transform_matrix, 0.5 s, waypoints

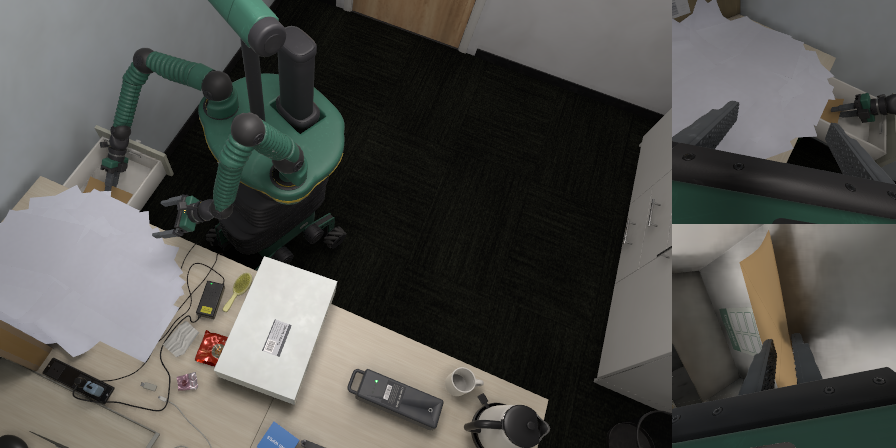R 542 -393 622, 62 28 -73, -67 -30 -68, 21. L 493 44 947, 57 -63 -52, -73 -68 2, 110. Base. Camera 661 964 2528, -34 -30 -89, -74 67 6
right matrix: 0.412 -0.665 0.623 0.542 -0.911 -0.299 0.284 -0.393 -0.003 -0.684 -0.729 0.622; gripper: 0.021
left matrix: 0.368 -0.735 0.570 0.493 -0.372 -0.678 -0.633 0.044 0.852 0.021 -0.523 0.947; gripper: 0.110
base: 0.000 0.000 0.000

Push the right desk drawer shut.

right matrix: 0.413 -0.666 0.622 0.529 -0.911 -0.301 0.283 -0.399 -0.001 -0.683 -0.730 0.641; gripper: 0.026
left matrix: 0.367 -0.735 0.571 0.493 -0.372 -0.678 -0.634 0.045 0.853 0.021 -0.522 0.947
